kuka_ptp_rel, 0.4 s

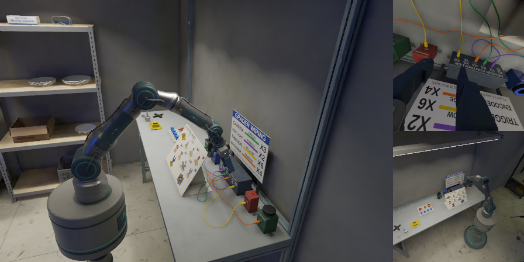R joints -14 36 90 4 31 -6, 703 176 212, 36 13 -92, -29 96 2, 52. Torso joints 281. Base. Camera 480 -969 957, 4 90 -43, 100 -3 3

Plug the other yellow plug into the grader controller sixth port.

PTP_REL {A1 -0.58, A2 -3.09, A3 3.36, A4 -2.86, A5 -3.75, A6 2.92}
GRIP(90.0)
